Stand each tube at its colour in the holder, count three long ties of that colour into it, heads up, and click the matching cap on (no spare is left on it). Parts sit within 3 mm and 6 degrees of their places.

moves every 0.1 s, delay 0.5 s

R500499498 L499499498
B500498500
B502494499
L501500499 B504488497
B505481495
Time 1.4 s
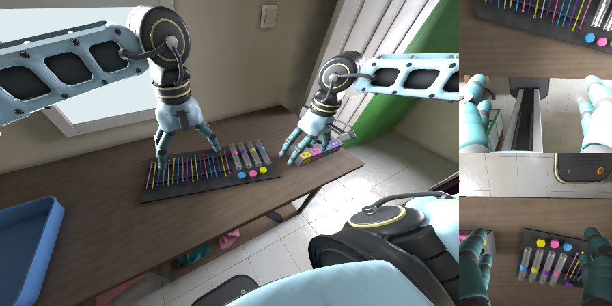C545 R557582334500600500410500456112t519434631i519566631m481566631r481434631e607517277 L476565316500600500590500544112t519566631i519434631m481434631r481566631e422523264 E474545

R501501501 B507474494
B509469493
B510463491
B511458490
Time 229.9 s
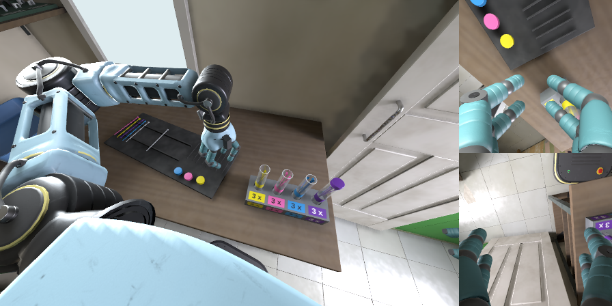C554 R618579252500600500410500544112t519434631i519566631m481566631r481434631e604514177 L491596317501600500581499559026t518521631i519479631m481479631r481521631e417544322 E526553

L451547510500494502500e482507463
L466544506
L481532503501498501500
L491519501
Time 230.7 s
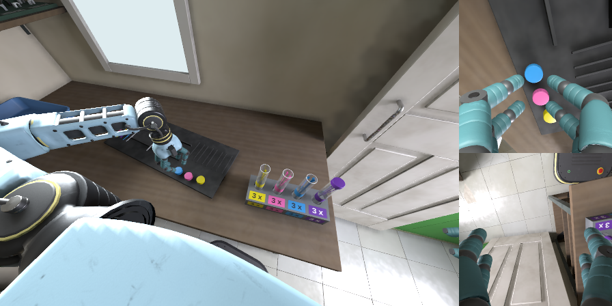C554 R618579252500600500410500544112t519434631i519566631m481566631r481434631e604514177 L450622327500600499569501572026t518521631i519479631m481479631r481521631e387553288 E526553

hold
hold
L500500499
L501500499
hold
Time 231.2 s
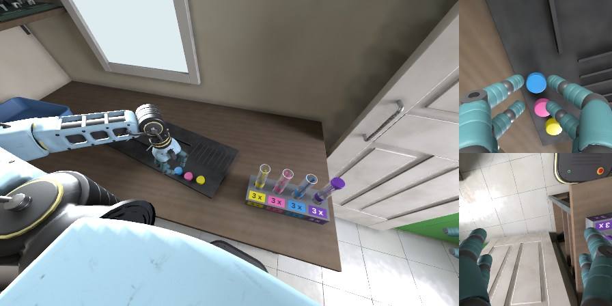C554 R618579252500600500410500544112t519434631i519566631m481566631r481434631e604514177 L448625328500600500569500573026t518521631i519479631m481479631r481521631e386553287 E526553

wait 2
L500505499
L500511499
L500519499
L499522499
L499520499
L500513499
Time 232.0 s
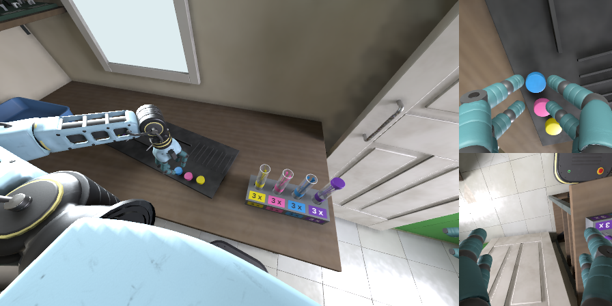C554 R618579252500600500410500544112t519434631i519566631m481566631r481434631e604514177 L449625328500600500569500573026t518521631i519479631m481479631r481521631e386553287 E526553

L500506499
Lt500494500i500505500m500505500r500495500
hold
L499498499t500494500i500505500r500495500
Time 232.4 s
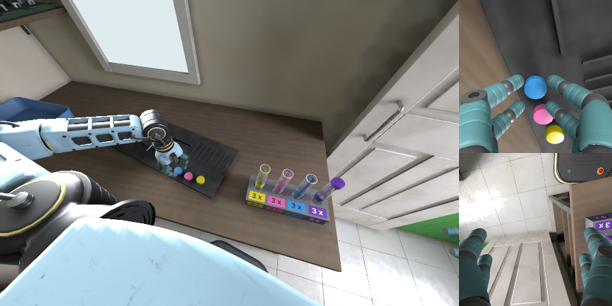C554 R618579252500600500410500544112t519434631i519566631m481566631r481434631e604514177 L449631328500600499569501573026t518521631i519479631m481479631r481521631e387553289 E526553

Lt500494500i500505500m500505500r500495500
Lt500494500i500505500m500505500r500495500
Lt500494500i500505500r500495500
Li500505500m500500501r500495500
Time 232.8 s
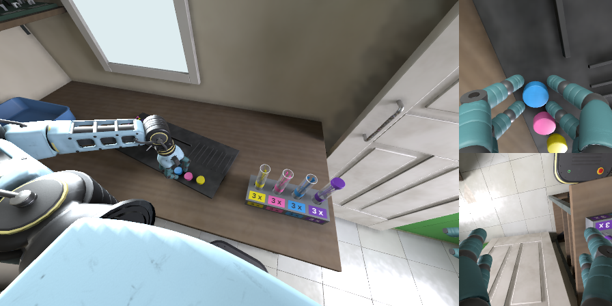C554 R618579252500600500410500544112t519434631i519566631m481566631r481434631e604514177 L449634328500600500569500573026t518521631i519479631m481479631r481521631e388553290 E526553

Lt500498499i500502499m500502499r500499499
Lt500495497i500507497m500508497r500494497
L500496499t500491496i500513494m500515494r500488495
L500489499t500490495i500516493m500517493r500485493
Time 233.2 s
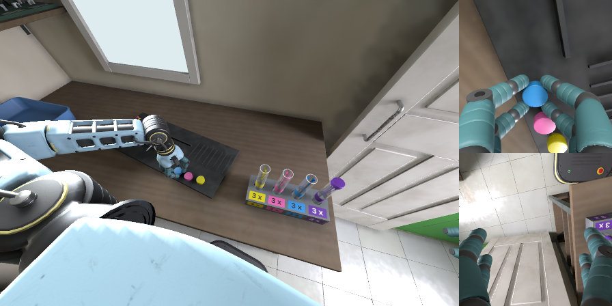C554 R618579252500600500410500544112t519434631i519566631m481566631r481434631e604514177 L449634328500600500569500573011t518512631i519485631m481485631r481515631e387553290 E526553

L502473499i500514494m500515494
L507457498500502500500r500488495
L521445494500506500500m500513494
L538442490500511500500
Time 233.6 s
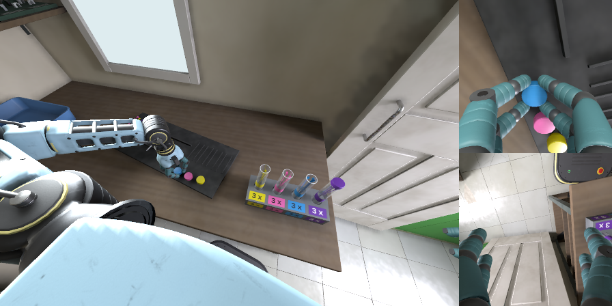C554 R618579252500600500410500544112t519434631i519566631m481566631r481434631e604514177 L449634328500600500569500573007t519510631i519487631m481486631r481513631e387553290 E526553

L553446486500515500500
L563452484499517500500e534490554
L568458482499519500500e545484560
L572462481499520499500e558478561
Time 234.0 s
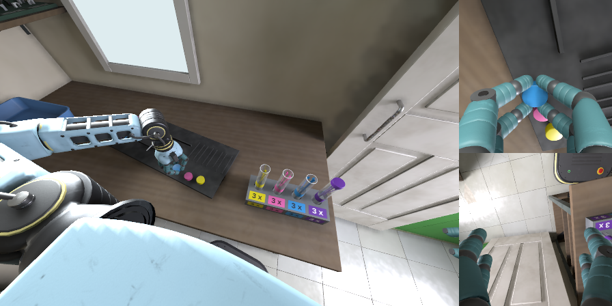C554 R618579252500600500410500544112t519434631i519566631m481566631r481434631e604514177 L450626327500600500569500572002t519508630i519489630m481489630r481510630e387553288 E526553

L573466480500521500500e566477557
L575469480500521499500e573476549
L576472479499521499500e578477540
L577475479499522499500e581477530
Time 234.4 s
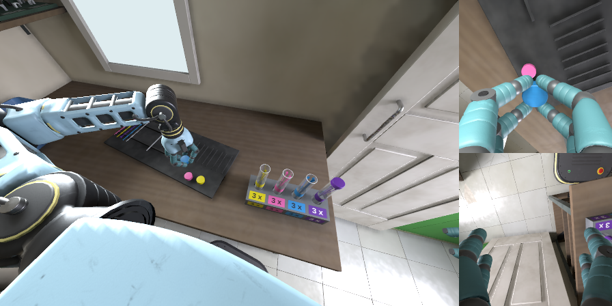C554 R618579252500600500410500544112t519434631i519566631m481566631r481434631e604514177 L465607324500600501579500561002t519508630i519489630m481489630r481511630e393551300 E526553

L577477478499522499500
L578479478500522498500
L579482478500522498500
L579485479500522498500
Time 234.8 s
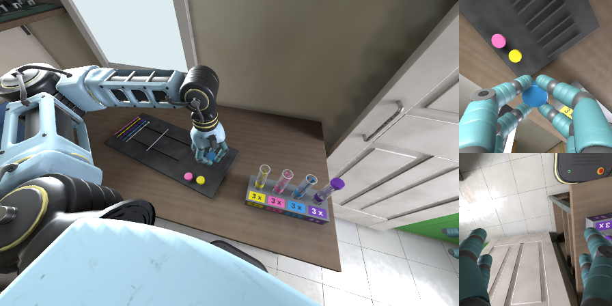C554 R618579252500600500410500544112t519434631i519566631m481566631r481434631e604514177 L490596318499600500591501541002t519508630i519489630m481489630r481511630e414544320 E526553

L579488479500522498500
L577493479500522498500
L568501481500519498500
L555508484501516498500
